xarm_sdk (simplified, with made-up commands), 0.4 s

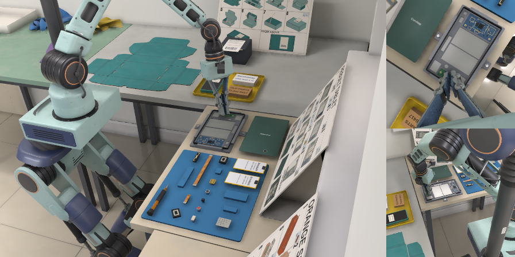R 446 264 818, 17 -16 -97, -68 -73 0, 5. Base. Camera 889 -959 1642, -35 75 -57, 93 37 -8
arm.set_servo_cartesian([445.6, 263.6, 817.7, -179.8, -13.5, -42.8])
arm.set_gripper_position(31)
base.move(0.0, 0.0, 0.0)

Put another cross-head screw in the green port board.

arm.set_servo_cartesian([445.4, 266.1, 818.4, -180.1, -17.2, -22.7])
arm.set_gripper_position(46)
